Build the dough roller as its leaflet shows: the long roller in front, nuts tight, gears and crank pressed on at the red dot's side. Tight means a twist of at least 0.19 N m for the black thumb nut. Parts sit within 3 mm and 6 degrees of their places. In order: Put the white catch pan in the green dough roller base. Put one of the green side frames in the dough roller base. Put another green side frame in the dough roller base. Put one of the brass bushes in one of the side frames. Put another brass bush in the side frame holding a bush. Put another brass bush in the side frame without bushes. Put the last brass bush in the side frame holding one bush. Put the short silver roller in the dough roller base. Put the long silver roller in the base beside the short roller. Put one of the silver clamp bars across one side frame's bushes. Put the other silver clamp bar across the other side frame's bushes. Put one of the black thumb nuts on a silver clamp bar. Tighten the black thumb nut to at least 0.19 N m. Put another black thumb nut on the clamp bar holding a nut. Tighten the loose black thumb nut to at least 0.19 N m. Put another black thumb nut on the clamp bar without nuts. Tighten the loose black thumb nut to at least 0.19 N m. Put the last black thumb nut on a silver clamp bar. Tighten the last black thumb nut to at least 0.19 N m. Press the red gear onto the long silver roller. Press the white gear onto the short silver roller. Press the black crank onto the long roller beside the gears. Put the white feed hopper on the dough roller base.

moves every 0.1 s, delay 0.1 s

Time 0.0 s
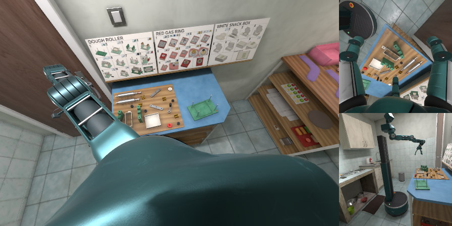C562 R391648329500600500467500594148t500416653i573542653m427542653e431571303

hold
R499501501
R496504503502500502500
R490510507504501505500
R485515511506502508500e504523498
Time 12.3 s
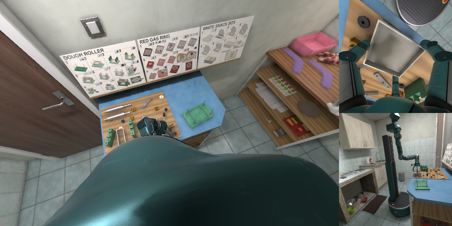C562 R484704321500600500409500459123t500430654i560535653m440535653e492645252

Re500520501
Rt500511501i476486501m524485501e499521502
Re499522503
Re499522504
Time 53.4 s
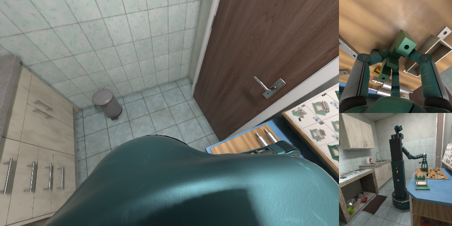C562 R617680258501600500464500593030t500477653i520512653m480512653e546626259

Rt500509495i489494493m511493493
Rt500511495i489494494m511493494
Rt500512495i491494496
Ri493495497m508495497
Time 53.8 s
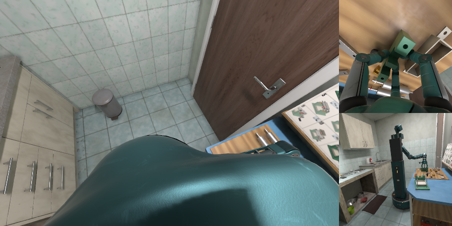C562 R617680258500600500464500593025t500476652i516509650m483510650e546626259

Ri494495498m507495497
Ri494495497m507494497
Ri494495497m507494496
Ri494494497m506494496
Ri494494497m506494496
Ri495494497m506493497
Ri495494497m506493497
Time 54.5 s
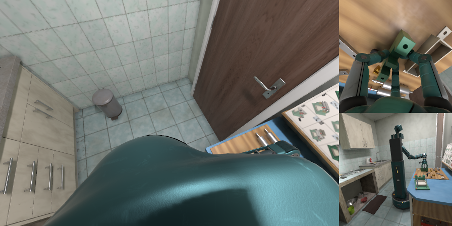C562 R617680258500600500464500593025t500476652i516509650m484509650e546626259

R500498500i495493497m505493497
R500493500i495493497m505492496
R500486500i496493497m505492496
R500477500i496493497m505492497
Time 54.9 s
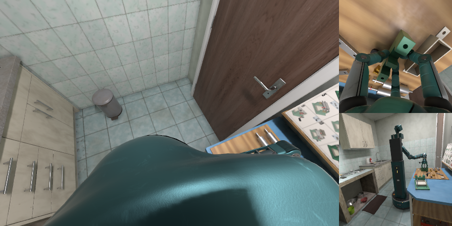C562 R617679258500600500464500593025t500476652i516509651m484509651e546626259

R499470500i496493497m504492497
R500468500i491495495m509495495
R500470500
R500471500
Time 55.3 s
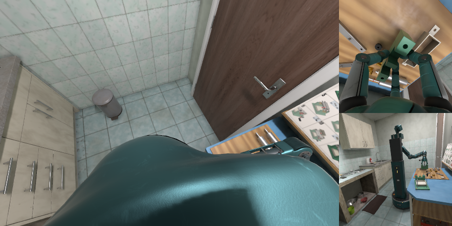C562 R617667258501600500464500593024t500476652i516509650m484509650e547625259

R500472500
R500471500
R499471500
R499472500
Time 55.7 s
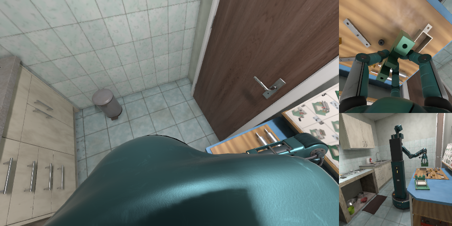C562 R617656258501600500464500593024t500475652i516509650m485509650e550623260

R500473500
R500476500
R500481500
R499489500
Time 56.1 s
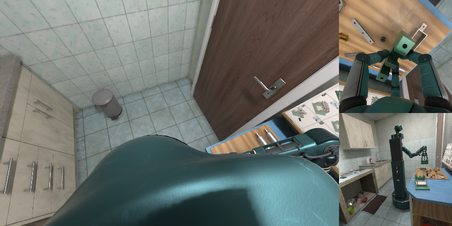C562 R617646258501600500464500593024t500475652i515509650m485509650e553620260

hold
hold
hold
B498500500
B492500500
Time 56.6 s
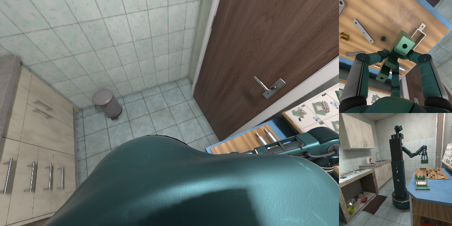C562 R617644258500600500464500593024t500475652i515509650m485509650e554619261

R500498499 B483500501
B473500502
B463500503
B455500503
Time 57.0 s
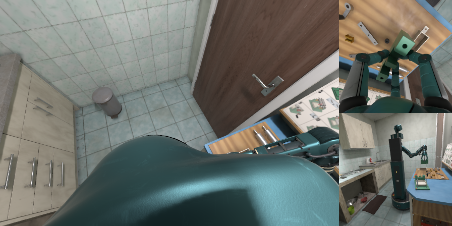C562 R617644257501600500464500593024t500475652i515509650m485509650e554618261

B448500504
B441500505
B435500506
B432500506
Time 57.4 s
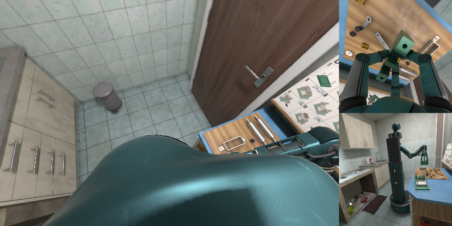C562 R617644258500600500464500593024t500475652i515509650m485509650e553618263

R500499498 B429499506
B427499506
B426500504
B427500503
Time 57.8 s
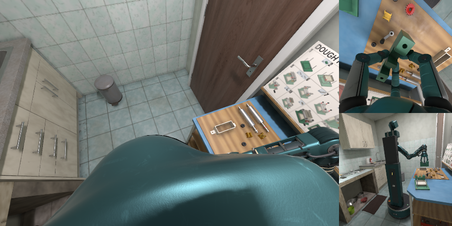C562 R617644258500600500464500593024t500475652i515509650m485509650e553619264

B429500505
B432499506
B437500505
B443500504
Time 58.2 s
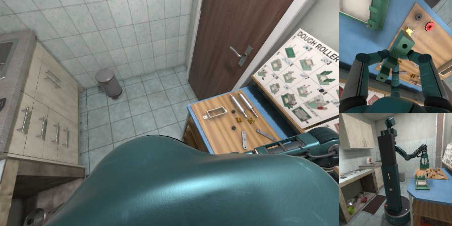C561 R617644258500600500464500593024t500475652i515509650m485509650e553619264

B450500503
B458500504
B466500502
B475500502
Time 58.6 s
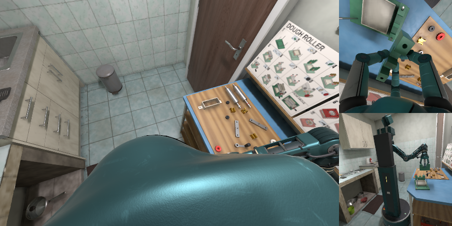C561 R617644258500600500464500593024t500475652i515509650m485509650e553619263

B484500501
hold
hold
hold
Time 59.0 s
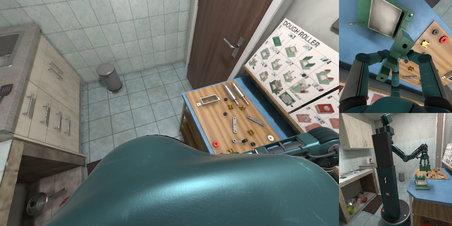C561 R617644258500600500464500593024t500475652i515509650m485509650e554619261

hold
hold
hold
hold
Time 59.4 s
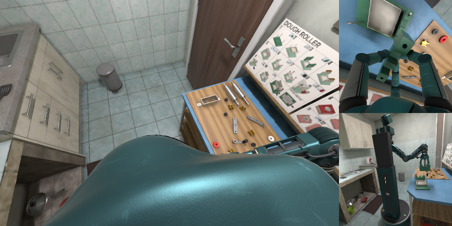C562 R617644258500600500464500593024t500475652i515509650m485509650e554619261

hold
hold
hold
R500499499
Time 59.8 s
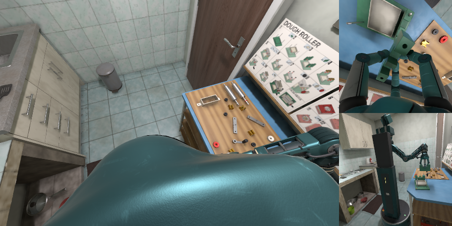C562 R617644258500600500464500593024t500475652i515509650m485509650e554619260

R500499494
R501499488500499500500
R502500481500498500500
R503501477500498500500
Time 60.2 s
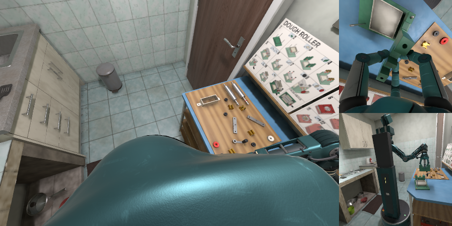C562 R617644255500600500463500593024t500475652i515509650m485509650e554619259

R504501475500498500500
R504501474500498500500
R503501474500498500500
R503501474500498500500
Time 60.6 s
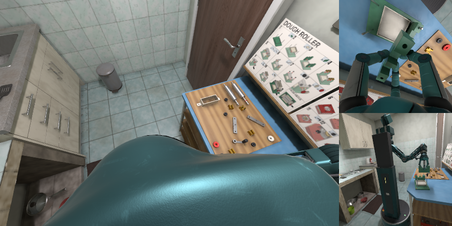C562 R619645245500600500460500592024t500475652i515509650m485509650e554619254

R504501474499497499500
R504501474
R503501474500498500500
R503500475500498500500
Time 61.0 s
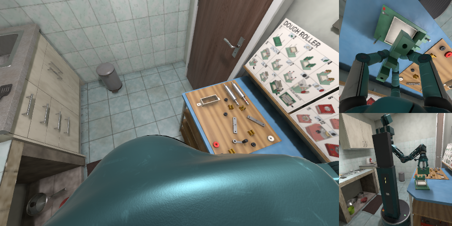C562 R620647234500600500457500590024t500475652i515509650m485509650e554620249

R504500475500498500500
R504501475500498500500
R503502475500498499500
R502503477500498499500
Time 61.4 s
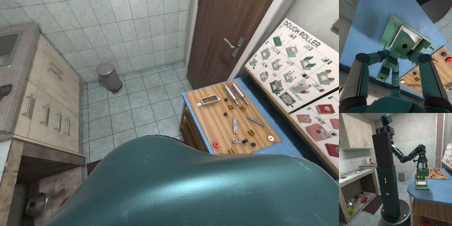C562 R622647223500600500454499589024t500475652i515509650m485509650e555619243

R502506484
R501509493499499500500
R500507500
hold
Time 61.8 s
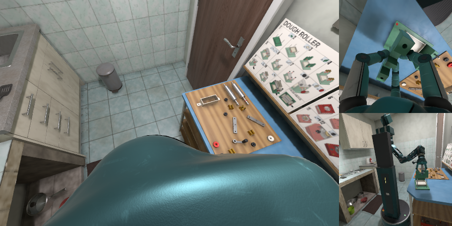C562 R623651218500600500453500588024t500475652i515509650m485509650e554619240

hold
hold
hold
hold
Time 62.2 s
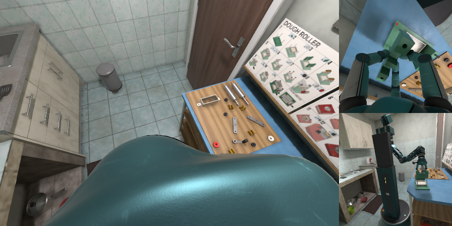C562 R623651218500600500453500588024t500475652i515509650m485509650e554620240

hold
R498501502498500498500
R497502503495500497500
R497503502
R499503501498500499500
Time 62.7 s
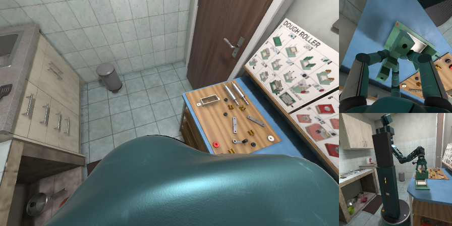C562 R622652219502600497453504588024t500475652i515509650m485509650e552622241

R500503500
R500503500
R500503500
R499502500
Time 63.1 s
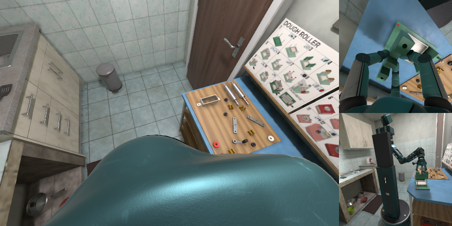C562 R622653219503600495453506588024t500475652i515509650m485509650e551623242

hold
R499499500
hold
hold
R500505500
